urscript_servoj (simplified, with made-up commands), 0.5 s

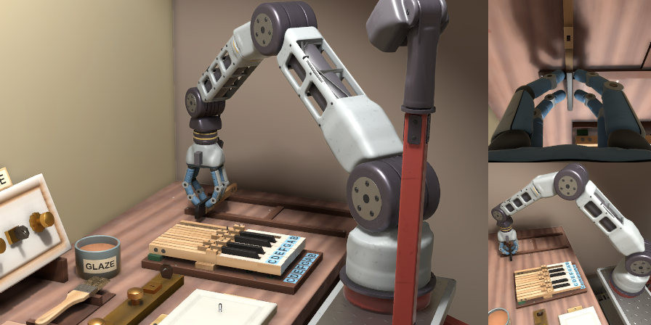R joints 34 48 82 0 50 145, 840 -368 47, 0 0 -100, -100 -2 0, 13, tips 19 -15 147, 18 14 146, -18 15 146, -18 -15 146. Torso joints 370. Camera 11 1376 708, 37 -89 -28, -92 -39 1
servoj([0.5944, 0.8299, 1.4299, -0.0014, 0.8776, 2.5295])
rq_move(229)
set_thumb([0.019, -0.015, 0.147])
set_index([0.018, 0.014, 0.146])
set_middle([-0.018, 0.015, 0.146])
set_ring([-0.018, -0.015, 0.146])
set_torso([0.370])

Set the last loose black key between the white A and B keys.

rq_move(255)
set_thumb([0.019, 0.001, 0.141])
set_index([0.018, -0.005, 0.139])
set_middle([-0.018, -0.003, 0.140])
set_ring([-0.018, 0.003, 0.140])
